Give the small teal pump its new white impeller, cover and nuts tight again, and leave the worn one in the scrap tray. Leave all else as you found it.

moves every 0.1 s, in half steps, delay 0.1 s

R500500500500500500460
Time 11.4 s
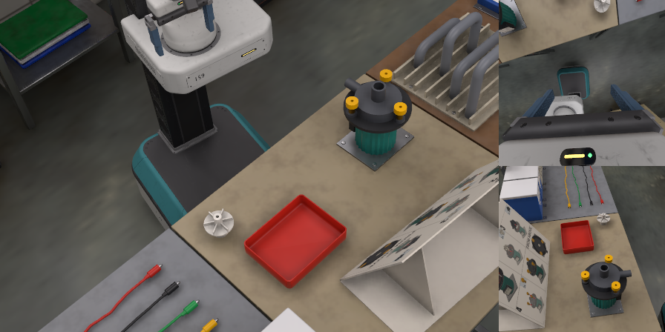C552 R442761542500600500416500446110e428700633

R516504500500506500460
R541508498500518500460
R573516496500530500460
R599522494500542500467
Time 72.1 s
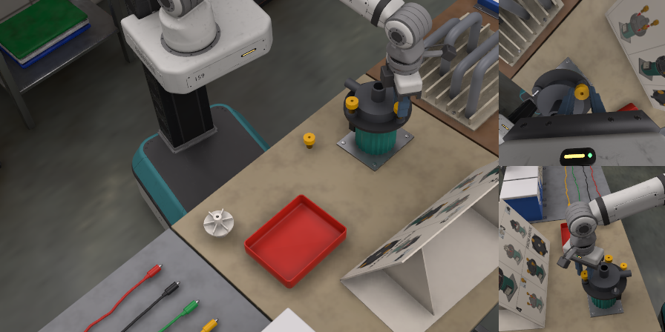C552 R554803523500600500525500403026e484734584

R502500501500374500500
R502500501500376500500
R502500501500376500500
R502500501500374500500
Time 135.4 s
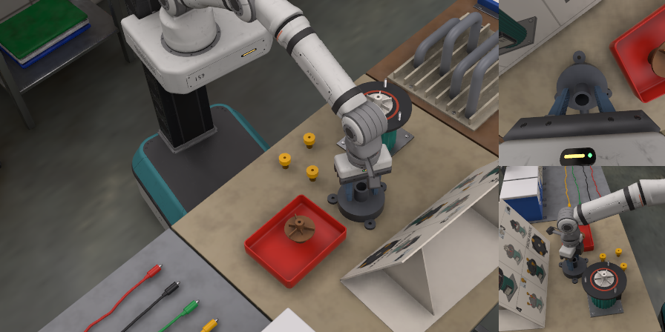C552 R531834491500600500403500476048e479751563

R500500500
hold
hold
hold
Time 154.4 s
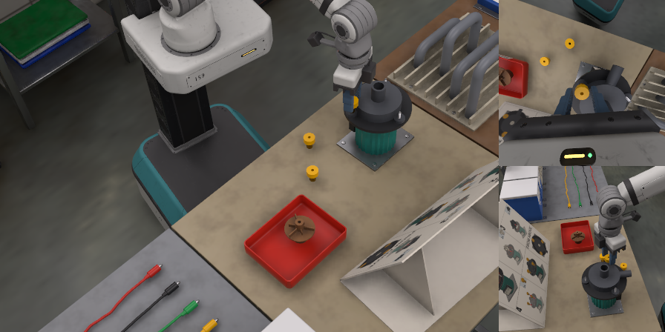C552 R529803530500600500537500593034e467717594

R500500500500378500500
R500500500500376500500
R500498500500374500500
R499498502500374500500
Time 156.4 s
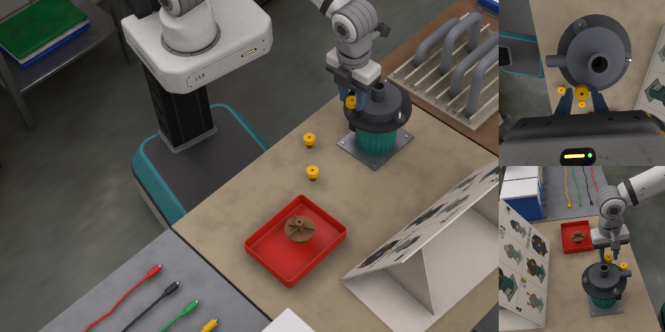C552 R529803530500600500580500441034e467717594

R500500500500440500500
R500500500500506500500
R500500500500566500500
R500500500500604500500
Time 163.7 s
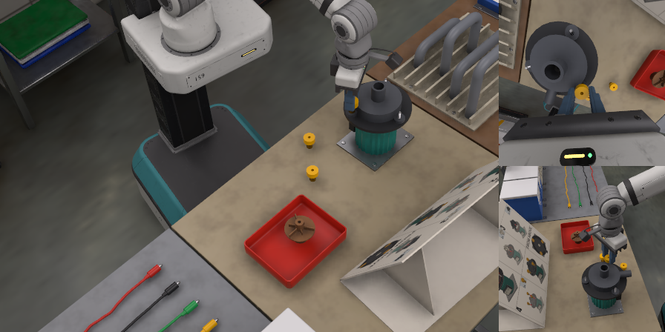C552 R528803530500600501458500409026e467717593

R500500500500624500500
R500500500499626502500
R500500500499626502500
R500500500499626502500
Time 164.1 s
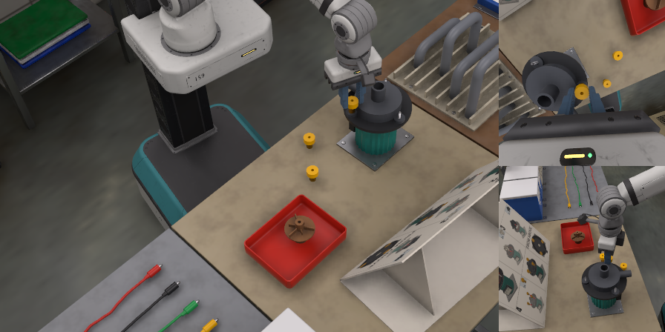C552 R529803530500600501403500476026e467717593

R500500500499626502500
R500500500500626500500
R500500500500624500500
R500500500500624500500
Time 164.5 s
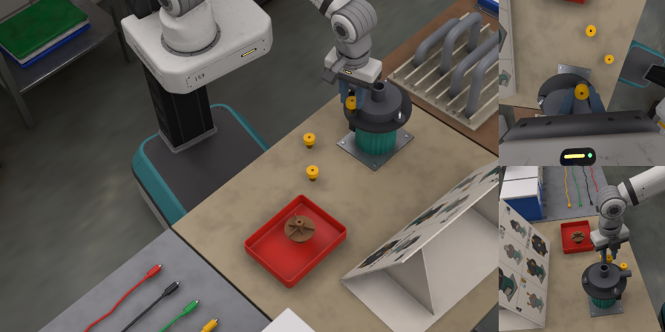C552 R529803530500600500421500561026e467717594

R500500500500626500500
R500500500500626500500
R500500500500626500500
R500500500500618500500
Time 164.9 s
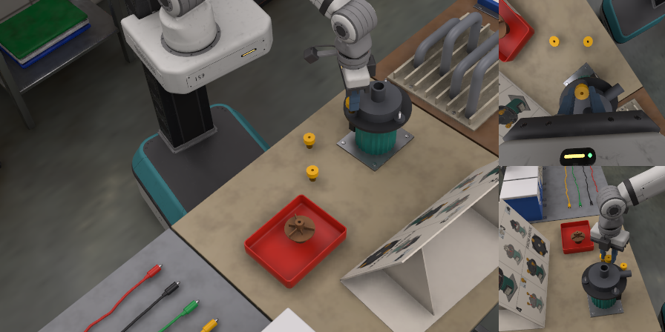C552 R529803530500600500498500600026e467717594

R500500500500576500500
R500500500500530500500
hold
hold
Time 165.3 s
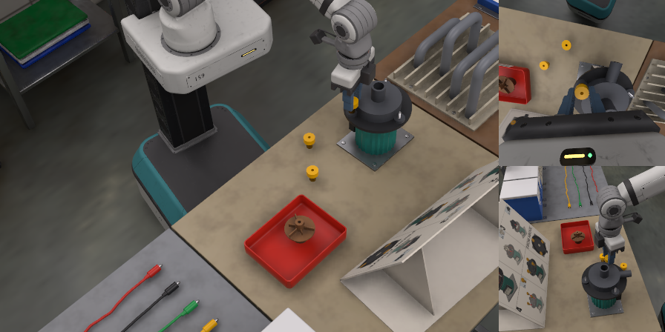C552 R529803530500600500552500586026e467717594

hold
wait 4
R500502500500484500510
R500502500500464500509
R500500500500428500500
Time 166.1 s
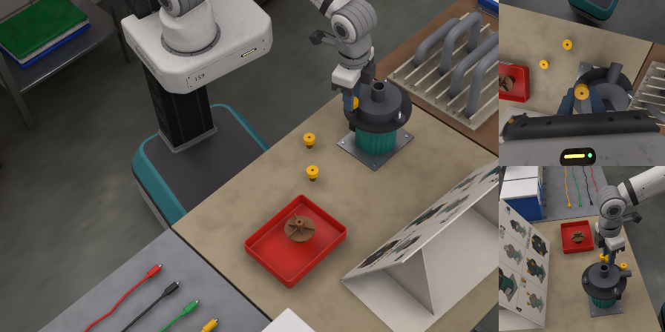C552 R529803530500600500545500589032e467717594

R499498502500398500500
R499498502500384500500
R500500500500380500500
R500500500500380500500
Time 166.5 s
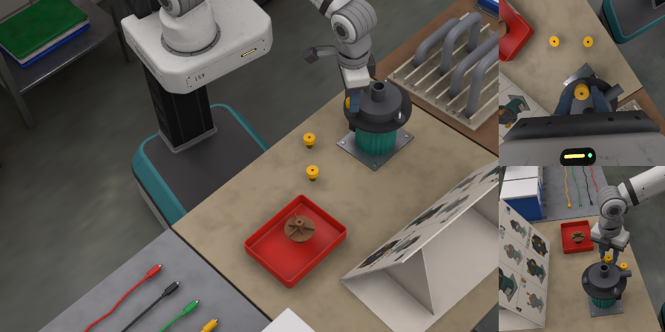C552 R529803530500600500476500597035e467717594

R500500500500380500500
R500500500500378500500
R500500500500378500500
R500500500500380500500
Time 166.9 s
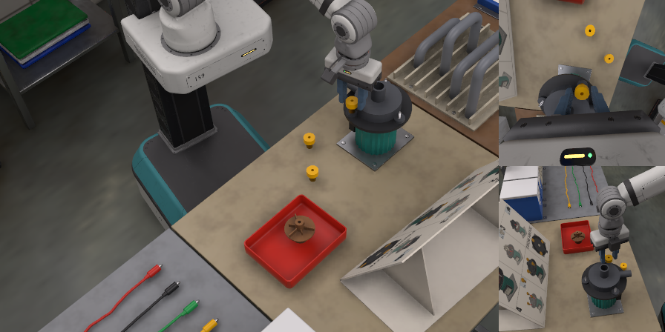C552 R529804530500600500410500544035e467717594

R499498502500380500500
R500498500500380500500
R500500500500380500500
R500500500499378502500
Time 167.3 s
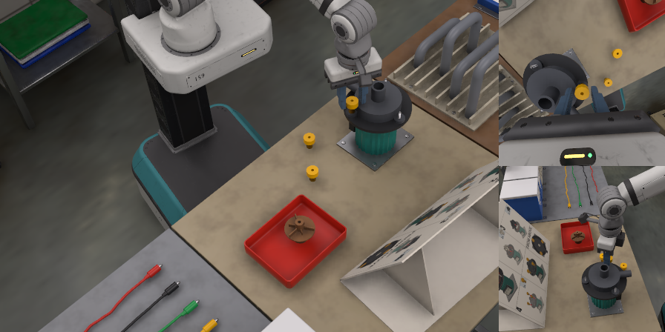C552 R529803530501600500408501461035e467717594

R500500500499378502500
R500498500500380500500
R500500500502380501500
R498500499500380500500
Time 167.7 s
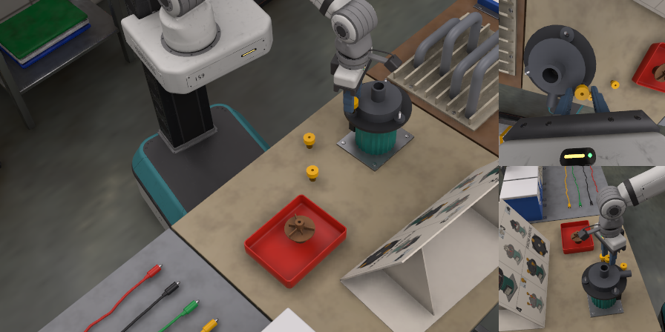C552 R529803530500600500470500405035e467717594

R500500500500378500500
R499498502500380500500
R499500502500380500500
R500500500500380500500
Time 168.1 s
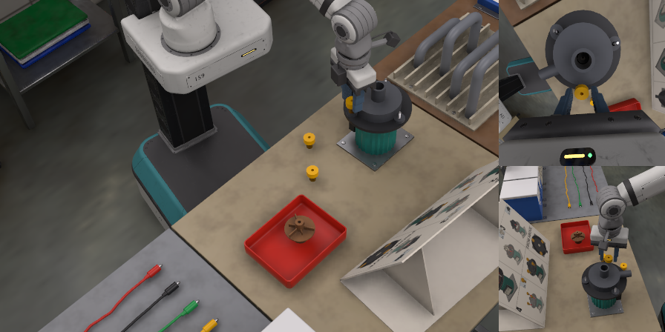C552 R529803530500600500553500415035e467717593

R500500500500378500500
R500500500500378500500
R500500500500380500500
R500498500500380500500
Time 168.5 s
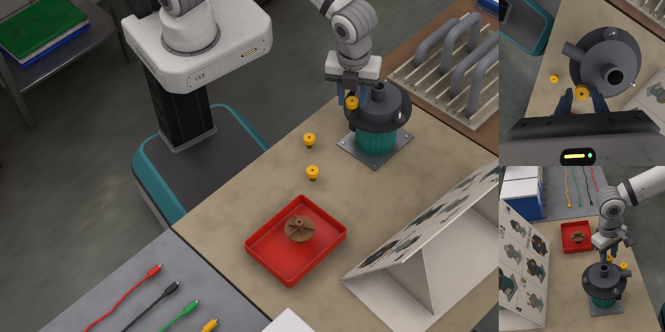C552 R529804530500600500599500486035e467717593

R500498500500390500481
R500500500500442500500
R500500500500506500500
R500500500500566500500
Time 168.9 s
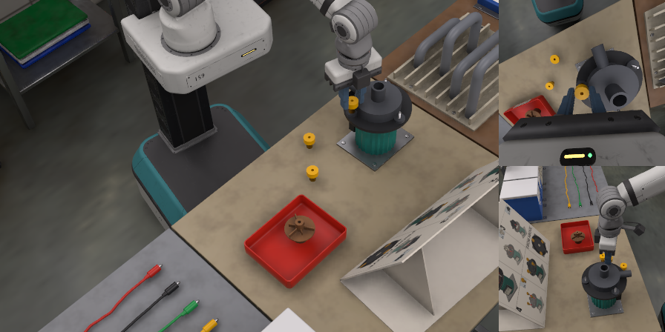C552 R529803530500600500591500541027e467717593

R500500500498602499500
R500500500498618499500
R500500500500620500500
R500500500500620500500
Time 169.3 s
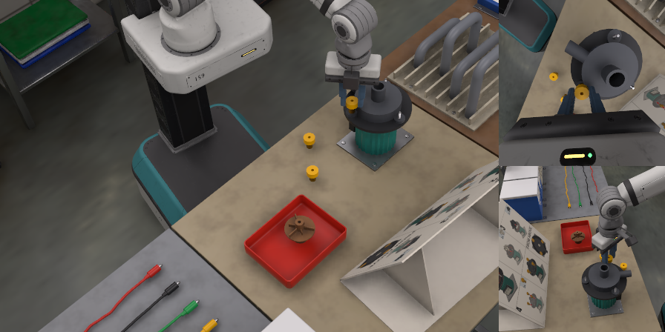C552 R529803530500600500598500482026e467717594

R500500500500620500500
R500500500500622500500
R500500500498622499500
R500500500498620499500
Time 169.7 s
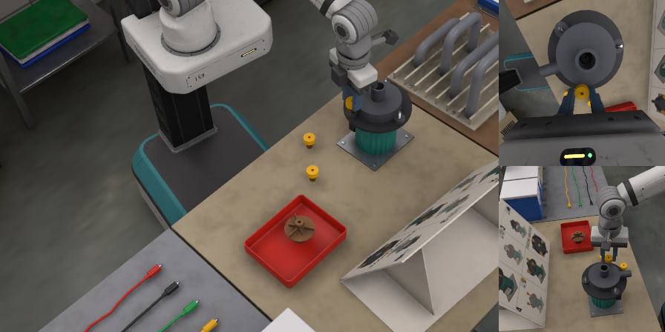C552 R528803530500600500541501409026e467717593

R500500500500620500500
R500500500500622500500
R500500500500622500500
R500500500500620500500
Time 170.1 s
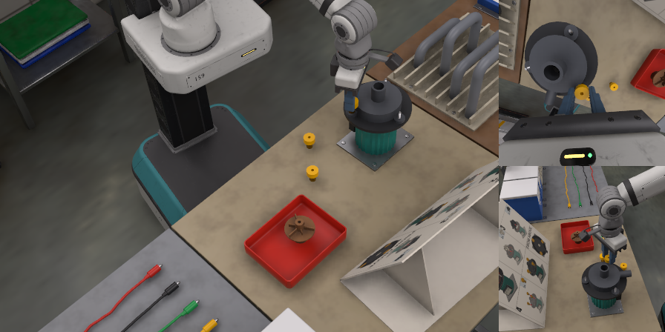C552 R528803530500600501457501410026e467717593

R500500500500620500500
R500500500499622502500
R500500500499622502500
R500500500500620500500
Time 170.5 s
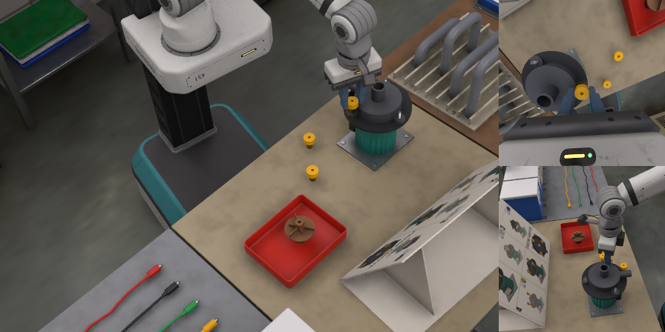C552 R529803530500600500403500474026e467717593

R500500500500620500500
R500500500500620500500
R500500500500622500500
R500500500500622500500
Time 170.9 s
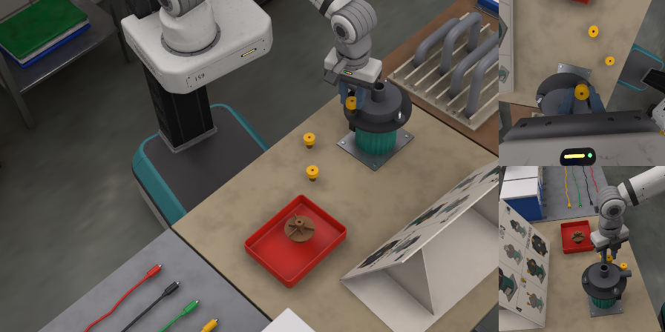C552 R529804530500600500417500556026e467717593

R500500500500622500500
R500500500500622500500
R500500500500622500500
R500500500500624500500
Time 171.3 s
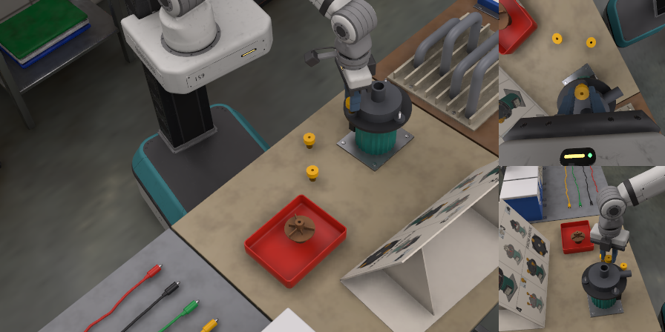C552 R529804530500600500488500599026e467717593

R500500500500616500500
R500500500500576500500
hold
hold
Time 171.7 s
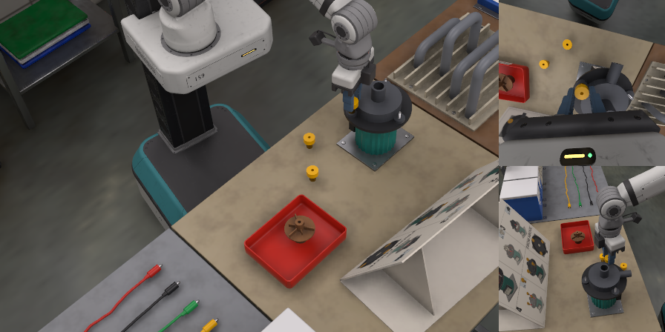C552 R529804530500600500550500587027e467717593

R499500502500504500500
hold
hold
R499500502500502500515
hold
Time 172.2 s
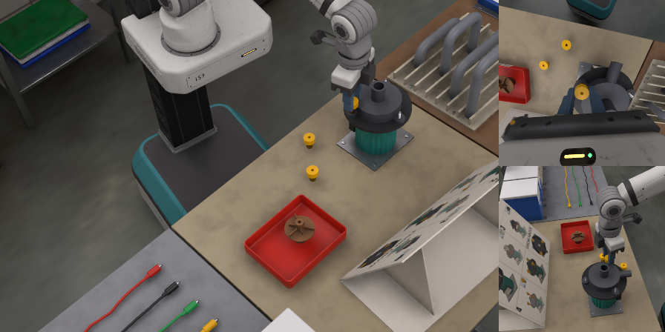C552 R529804530500600500551500586026e467717594

hold
R500500500
hold
hold
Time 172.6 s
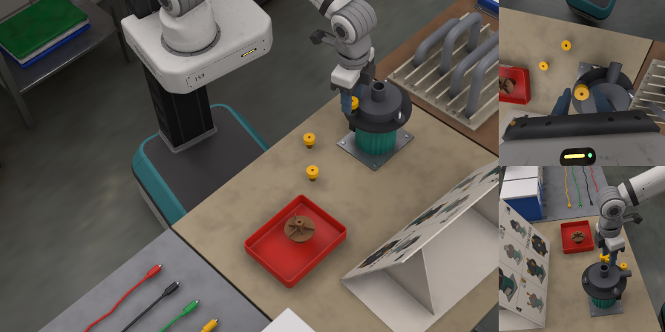C552 R529804530500600500552500586041e467717594

R500494500500498500500
R498476499500484500500
R494456495500466500503
R480454483500438500500
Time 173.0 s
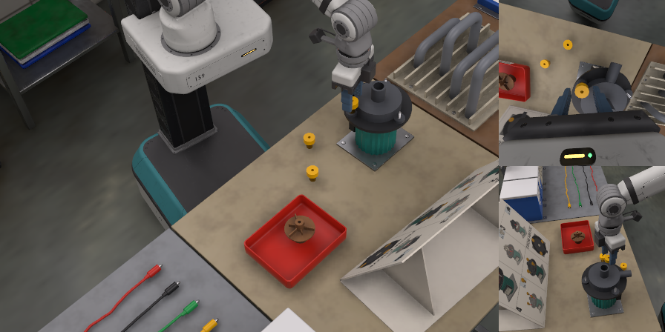C552 R528801530500600500545500589041e467717594

R466470472500414500500
R457494461500400500500
R452514457500394500500
R451532459500392500500
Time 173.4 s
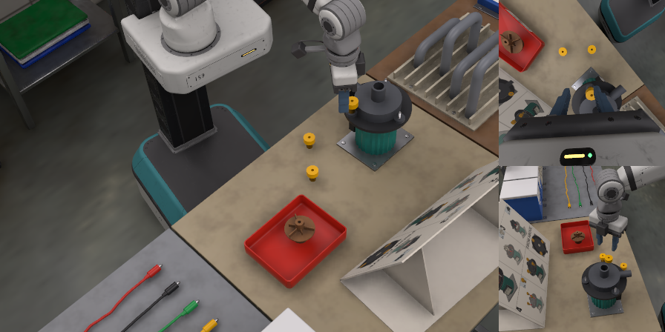C552 R521796523501600500485500599044e463716593

R454540462499390502500
R459546465499390502500
R462548468500390500500
R465554471500390500500
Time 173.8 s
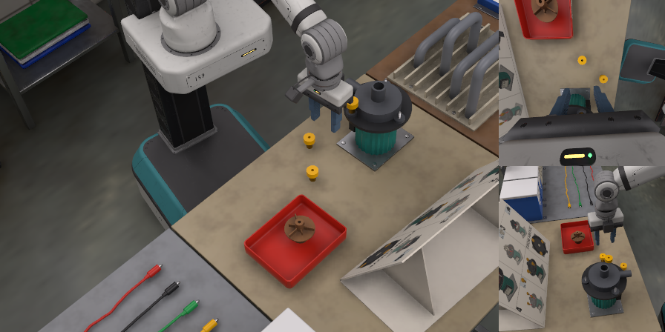C552 R512805515500600500420500560044e461718588

R468558473500390500500
R475562480499390502500
R480564483499394502500
R488558490500412500500
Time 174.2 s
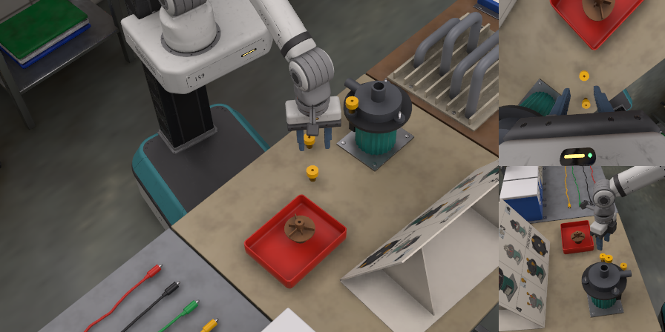C552 R506817510500600500401500485044e461721582

R494548495500434500500
R498528499500462500500
hold
hold
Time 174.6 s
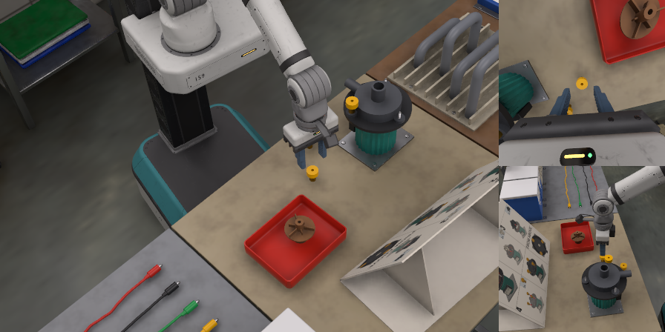C552 R505825509500600500415500447044e462724579

hold
hold
R500520500
R500538500
R500546500
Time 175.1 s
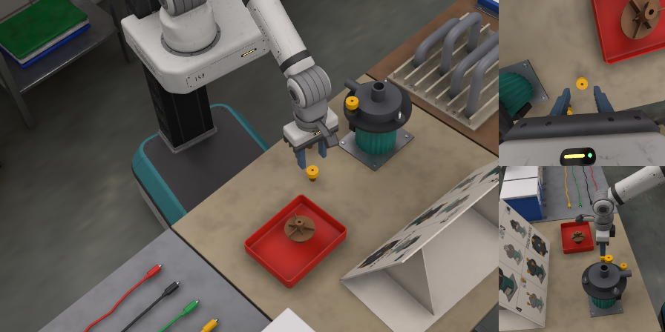C552 R505826509500600500415500448044e462724578

R500538500
R499530502
R500522500
R500512500
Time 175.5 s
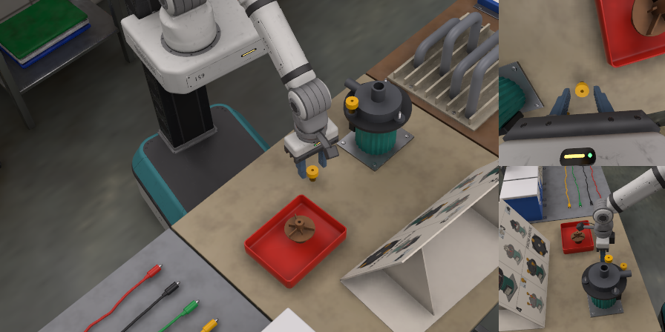C552 R505835509500600500415500448044e464727576

hold
hold
R500500500500500500471
hold
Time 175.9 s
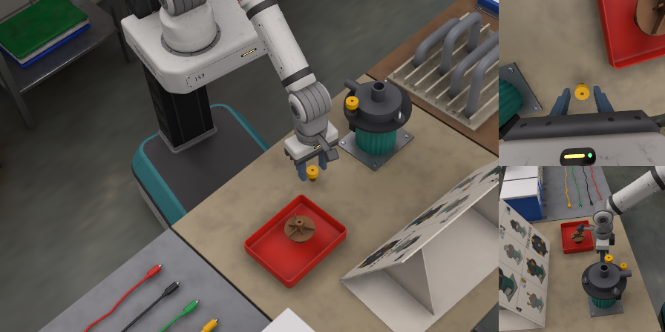C552 R505837509500600500415500448044e464728575

hold
hold
hold
hold
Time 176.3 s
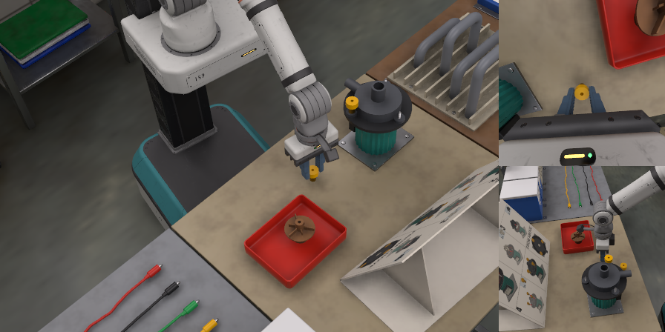C552 R505837509500600500415500448026e464728575

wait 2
R500472500500476500500
R502444501500450500500
R509420505500422500500
R519414505500402500500
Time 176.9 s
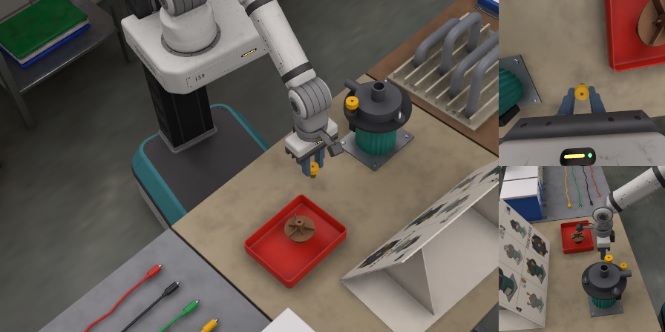C552 R505831509500600500425500434026e463726577

R529414506500390500500
R538420511500388500500
R548426514500388500500
R557432516500388500500
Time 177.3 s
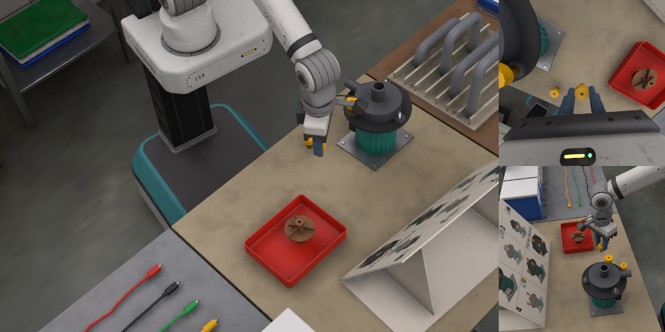C552 R511814511500600500489500401026e463722582

R564440517500388500500
R570446519500388500500
R574456520500388500500
R579462521500388500500
